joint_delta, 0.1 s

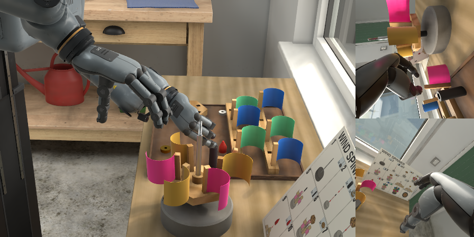R joints 53 123 -59 134 -108 30 -131, 465 -294 379, 22 1 -98, 97 6 22, 96, tips 17 -13 122, 29 106 123, 6 107 125, -18 107 121. L joints -20 14 -34 106 -45 -20 -13, 492 113 124, 75 36 -55, -49 86 -11, 11, tips 17 -27 124, 25 -66 125, 6 -44 75, -13 -40 67. Torso joints 780. Base. Camera 828 -1047 812, -31 83 -47, 93 36 2

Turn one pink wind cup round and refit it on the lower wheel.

R501495502499497506503500t500500500i500500500m500500500r500500500 L536538501480553516502501t500500500i500501500m500500500r500500499 B500500500
